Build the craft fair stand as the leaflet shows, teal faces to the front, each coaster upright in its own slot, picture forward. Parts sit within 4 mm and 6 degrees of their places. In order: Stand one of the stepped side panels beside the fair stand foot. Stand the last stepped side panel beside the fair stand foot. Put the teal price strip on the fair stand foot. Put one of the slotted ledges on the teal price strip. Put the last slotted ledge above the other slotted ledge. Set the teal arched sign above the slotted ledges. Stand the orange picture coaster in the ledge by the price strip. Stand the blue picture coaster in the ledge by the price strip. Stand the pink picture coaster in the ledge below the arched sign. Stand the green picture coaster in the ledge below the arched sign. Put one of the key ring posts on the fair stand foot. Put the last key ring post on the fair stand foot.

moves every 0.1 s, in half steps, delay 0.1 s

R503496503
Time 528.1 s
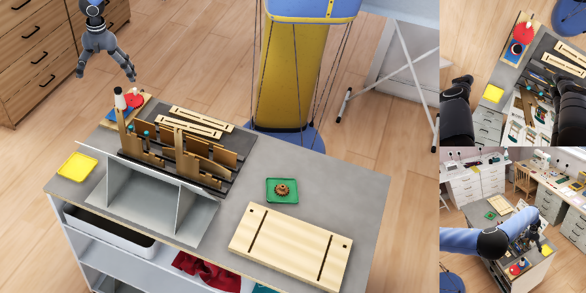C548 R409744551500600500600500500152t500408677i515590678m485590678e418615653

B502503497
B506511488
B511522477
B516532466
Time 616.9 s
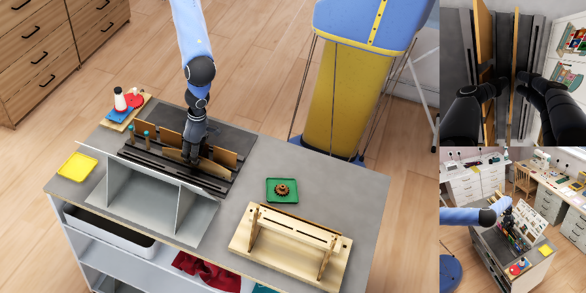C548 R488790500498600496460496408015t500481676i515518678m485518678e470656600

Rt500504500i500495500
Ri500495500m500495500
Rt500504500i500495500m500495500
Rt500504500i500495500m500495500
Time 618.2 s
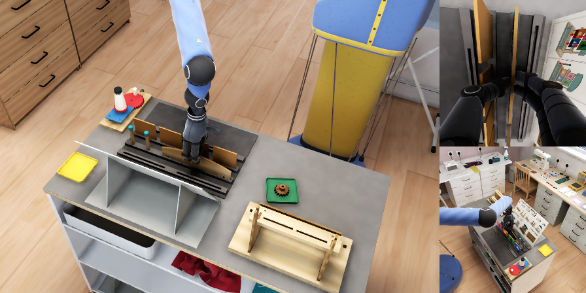C548 R488787500498600496460496408000t500488676i515510678m485510677e470655601

R507450496
R518446478
R534444460e523474459
R547442441e532474442
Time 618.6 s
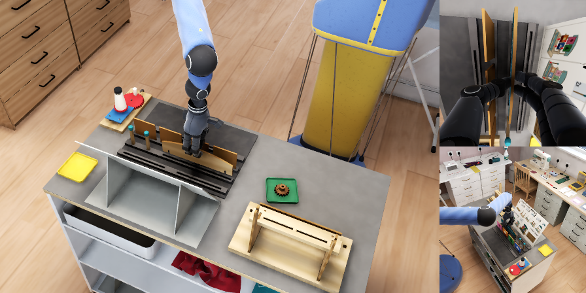C548 R491778497498600496460496408000t500488676i515510678m485510677e472650598

R554436431e537472438
R556436430e540476435
R556438430e544476434
R556438430e547478435
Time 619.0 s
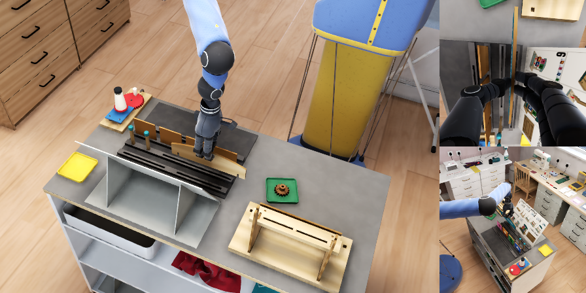C548 R502765482498600496460496408000t500488676i515510678m485510677e481643585

R559440427e550480434
R558442425e554482433
R558444425498500501500e558482431
R560446424e562482432
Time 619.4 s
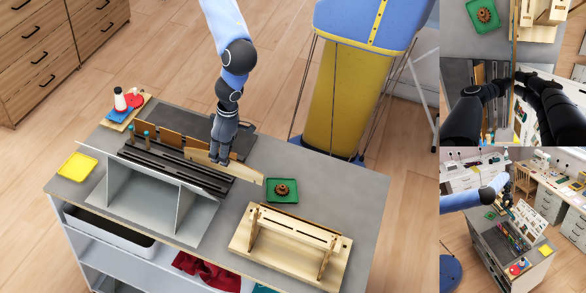C548 R514753466498600496460496408000t500488676i515510678m485510677e492637570

R561446426e569478432
R563446426e581462432
R563446426e586466433
R561444428497500503500e581480437
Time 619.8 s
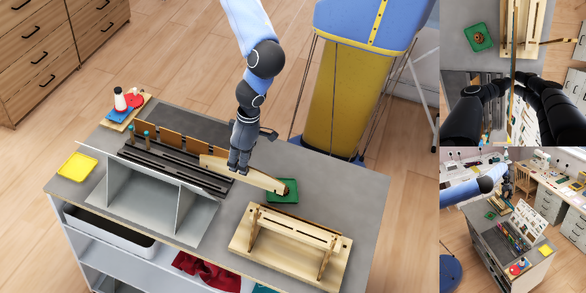C548 R527742449498600496460496408000t500488676i515510678m485510677e509629556

R559444429e581490439
R559444427e590494438
R563448426e599500435
R564456423e614498435
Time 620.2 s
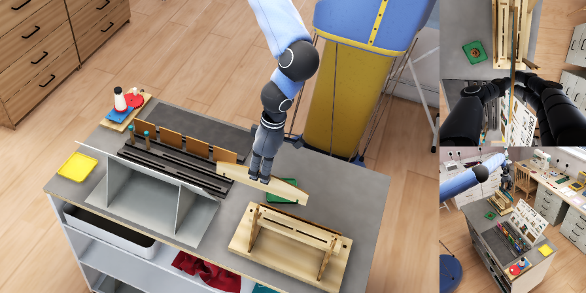C548 R540730433498600495460495409000t500488676i515510678m485510677e528626544

R566464423e628500434
R565480425496500501500e624520434
R558496431
R541512449
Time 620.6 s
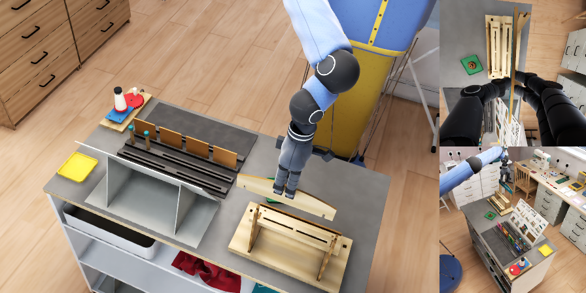C548 R555725414498600494460494409000t500488676i515510678m485510677e554629531

R528516468
R516518484
R507512496
R503508503499500503500
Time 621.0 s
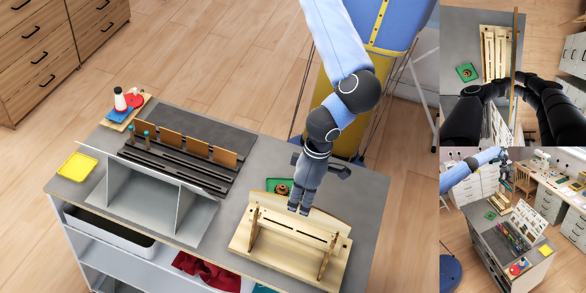C548 R559729409498600494460494409000t500488676i515510678m485510677e562635527

hold
R503498503
hold
hold
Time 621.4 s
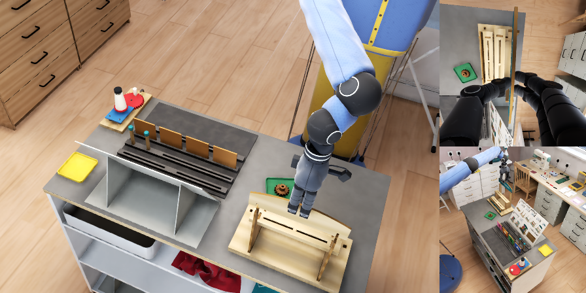C548 R559729408497600494460493409000t500488676i515510678m485510677e562635526

hold
hold
R504500505
R503504503
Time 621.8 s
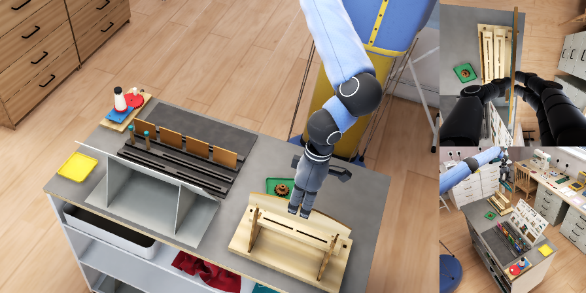C548 R559729408497600494460493409000t500488676i515510678m485510677e562635527

R503508501502500499500
R503508501
R503508503500502500500
R502506506
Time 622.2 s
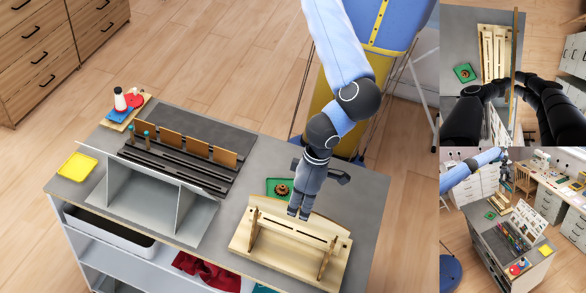C548 R558732408498600494459494409000t500488676i515510678m485510677e564637526

R502508508
R504508505
R504510505
R503510503
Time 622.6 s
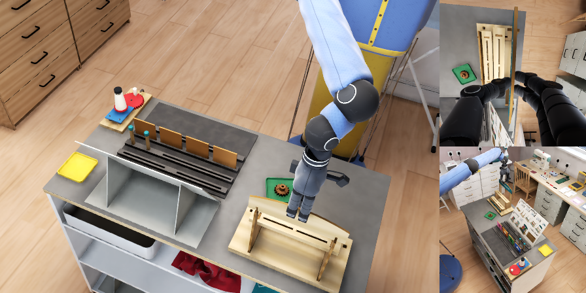C548 R559734408498600494459494409000t500488676i515510678m485510677e563638525

R501510504
R504510505
R504508505
R502508506
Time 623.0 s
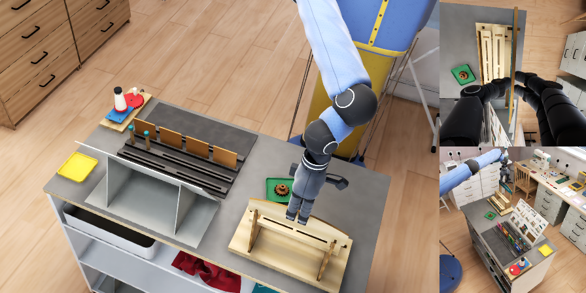C548 R558737408498600494459494409000t500488676i515510678m485510677e562640525

R502508506
R504508505
R505508503
R503508503
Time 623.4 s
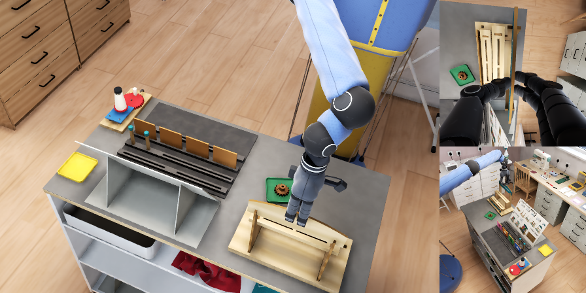C548 R558739408498600494459494409000t500488676i515510678m485510677e562641525

R504510505
R504508505
hold
hold
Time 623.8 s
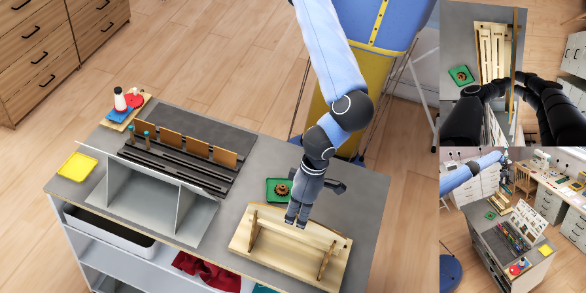C548 R559740408498600494459494409000t500488676i515510678m485510677e561642525

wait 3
Rt500511496i500491497m500492497
Rt500501500i500499500m500499500
Rt500499500i500501500m500501500
Rt500497500i500502500m500503500
Rt500497499i500503499m500503499
Rt500496500i500504500m500504500
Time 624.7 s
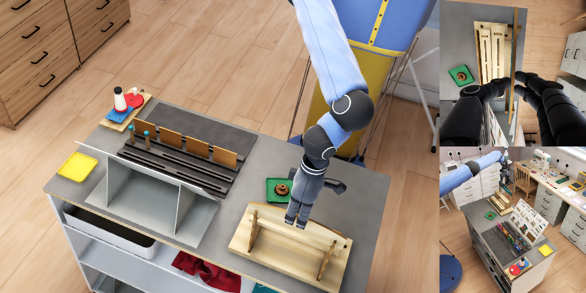C548 R559741408498600494459494409006t500485676i515513678m485513678e561642525

Rt500497500m500503500
Ri500504500m500503500
R500488508m500502500
R496472514t500499500
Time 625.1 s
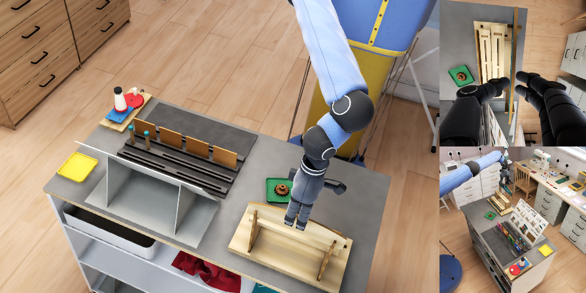C548 R559740408498600494459494409012t500482676i515516678m485516677e561641525

R486458528
R468452552e436452535
R452460574e408440554
R444480587500500500500m500501500e395452565
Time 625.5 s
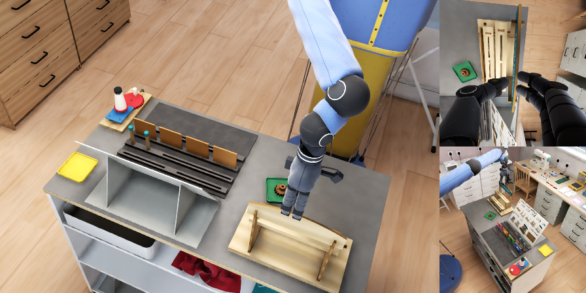C548 R553732416497600494459493409014t500481676i515518678m485517678e545629534

R443502593498498501500e389470566
R445518593e391488568
R449528590499500498500e401500565
R450534589e409508564
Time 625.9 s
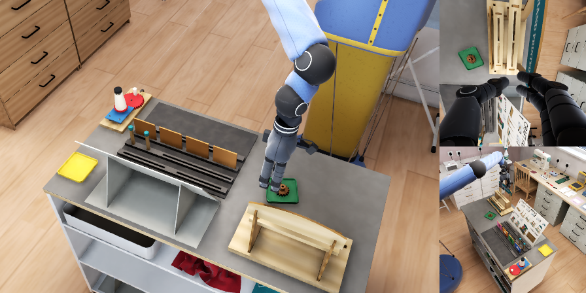C548 R538735438496600491460491409014t500481676i515518678m485518678e520623551

R450534589500500500500e415512564
R449536592e420516565
R449536592498500501500e426514565
R450538589e431516566
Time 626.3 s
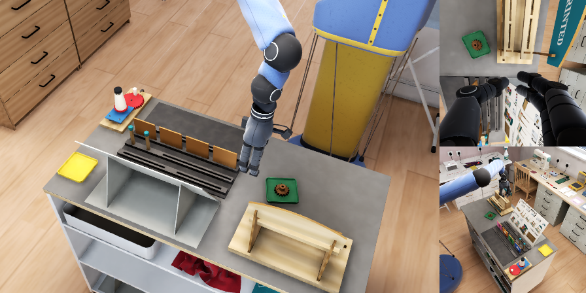C548 R528742455496599490460490409014t500481676i515518678m485518678e501624567

R450540587
R449544585e432540565
R449546585500500500500
R449544585
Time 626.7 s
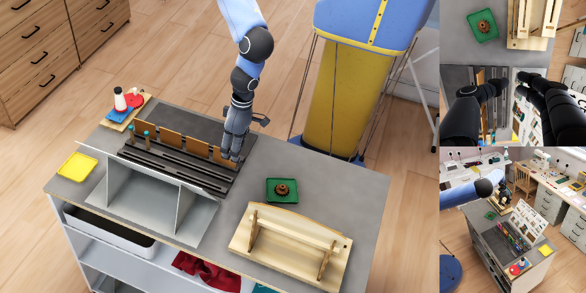C548 R516752474496599489460489409014t500481676i515518678m485518678e486630583

R449542585
R449544585501498502500e453528569
R449546585e447548578
R451546583500500500500e446564580
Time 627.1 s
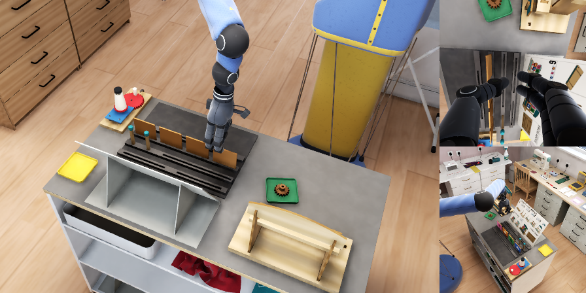C548 R504762492495599489461487409014t500481676i515518678m485518678e474637600

R448548581500502500500e455552577
R453546576e467534569
R464540564e474528558
R475532548e482524541
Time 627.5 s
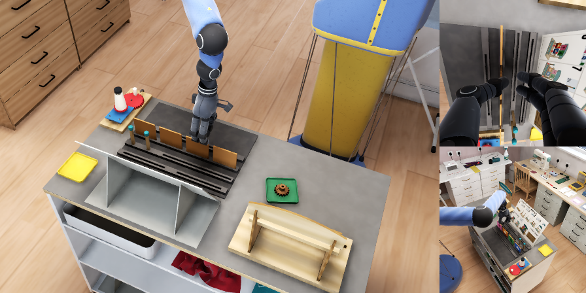C548 R492773509495599488460487409014t500481676i515518678m485518678e465645616

R484524530e489520524
R493520517e492528513
R497512509e493526511
Re497514503
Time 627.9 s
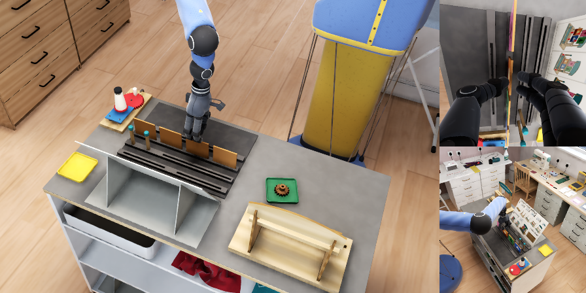C548 R489779515495599489460488409014t500481676i515518678m485518678e463650620

hold
R504496501
hold
hold
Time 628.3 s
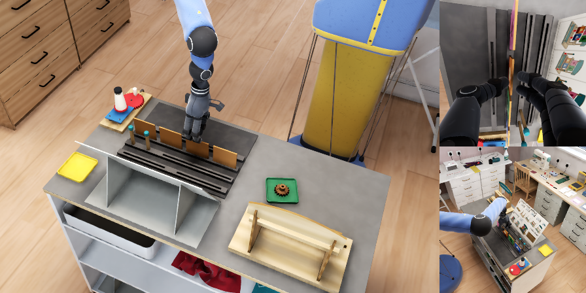C548 R489779515495599489460488409014t500481676i515518678m485518678e463650620

R503510501
R503522501498500501500
R503524501
R502520499
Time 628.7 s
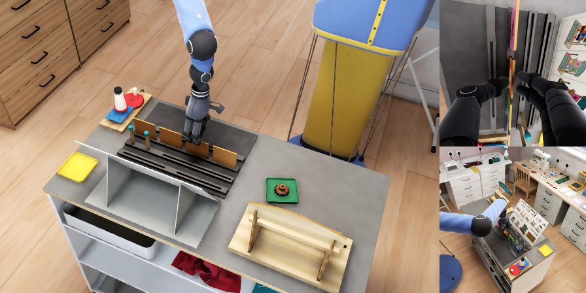C548 R489783515495599488460487409014t500481676i515518678m485518678e463652620

R503516501
R503510501
R503504501
hold
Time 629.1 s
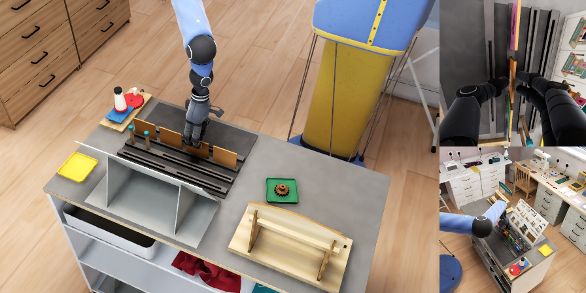C548 R489787515495599488460487409014t500481676i515518678m485518678e463654619

hold
Rt500503500i500496500m500497500
Rt500504500m500496500
Ri500496500
Rt500504500i500495500m500496500
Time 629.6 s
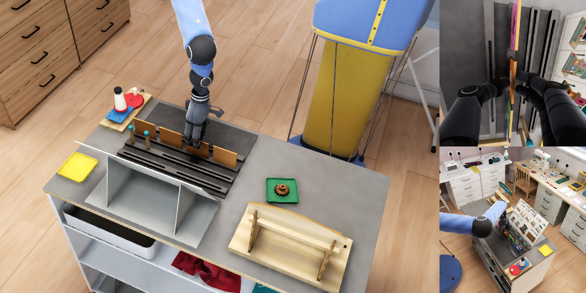C548 R489787515495599488460487409008t500484676i515514678m485515678e463654619

Rt500504500m500496500
Ri500495500m500496500
Rt500499500i500499500m500496500
Rt500501500m500501500
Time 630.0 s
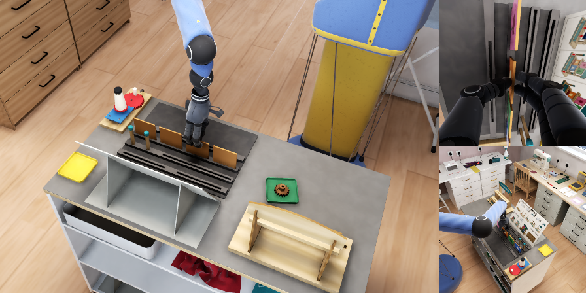C548 R488786515495599488460487409003t500486677i515511678m485512678e463654619

Rt500504498i500498498m500499499
Ri500498499
R504494501t500504499i500497499m500498499
R504482501t500503499
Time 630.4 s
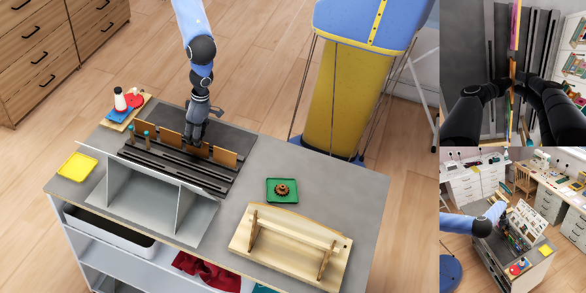C548 R489786515495599488460487409002t500487676i515512678m485512678e463654619

R503468501
R503456501e500480508
R502446499e503474503
R498432488e504470501
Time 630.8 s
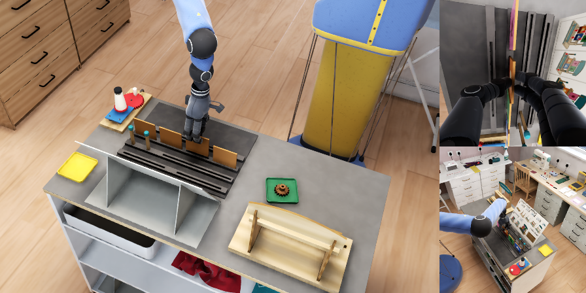C548 R488778515495599488460486409002t500487676i515511678m485512678e463650621

R494424475e508470491
R501434464e513472475
R515448453503500501500
R542462441503500503500
